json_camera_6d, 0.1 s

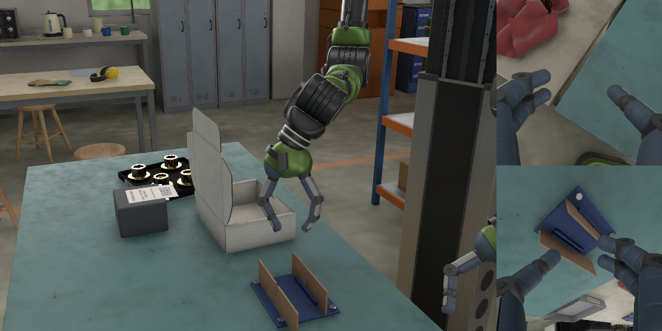R 82 108 945, 7 100 1, 95 -6 -30, 40, tips 0 -29 145, 12 27 146, -12 27 146. L 329 217 724, -49 85 -20, -73 -28 63, 62, tips 0 40 145, 12 -39 147, -12 -39 147. Base. Camera 562, -1 -93 -36
{"right": {"position": [0.082, 0.108, 0.945], "rotation": [0.299, -0.029, 0.954, 0.952, -0.062, -0.300], "gripper": 0.040, "thumb": [0.000, -0.029, 0.145], "index": [0.012, 0.027, 0.146], "middle": [-0.012, 0.027, 0.146]}, "left": {"position": [0.329, 0.217, 0.724], "rotation": [-0.477, -0.454, -0.752, -0.728, -0.276, 0.628], "gripper": 0.062, "thumb": [0.000, 0.040, 0.145], "index": [0.012, -0.039, 0.147], "middle": [-0.012, -0.039, 0.147]}, "base": [0.000, 0.000, 0.000]}

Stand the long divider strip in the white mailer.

{"right": {"position": [0.066, 0.144, 0.879], "rotation": [-0.090, -0.014, 0.996, 0.990, -0.111, 0.088], "gripper": 0.040, "thumb": [0.000, -0.030, 0.145], "index": [0.012, 0.028, 0.147], "middle": [-0.012, 0.028, 0.147]}, "left": {"position": [0.329, 0.217, 0.724], "rotation": [-0.477, -0.455, -0.752, -0.727, -0.276, 0.628], "gripper": 0.062, "thumb": [0.000, 0.040, 0.146], "index": [0.012, -0.039, 0.147], "middle": [-0.012, -0.039, 0.147]}, "base": [0.000, 0.000, 0.000]}
